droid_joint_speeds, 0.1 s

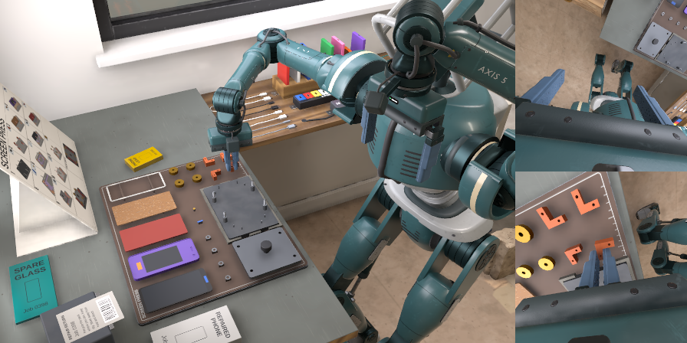R joints 64 87 -67 125 -93 88 -34, 333 -374 43, 0 0 -100, -94 33 0, 8. L joints 157 32 -113 84 143 -112 51, 347 177 436, 0 0 -100, 0 -100 0, 110. Torso joints 356. Base. Camera 879 600 936, -42 -65 -64, -83 55 -2

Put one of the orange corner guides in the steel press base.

[0.05, -0.15, 0.15, 0.03, 0.07, 0.20, 1.82, 1.00, 0.00, 0.00, 0.00, 0.00, 0.00, 0.00, 0.00, 0.00, 0.000, 0.000, 0.000, 0.00]
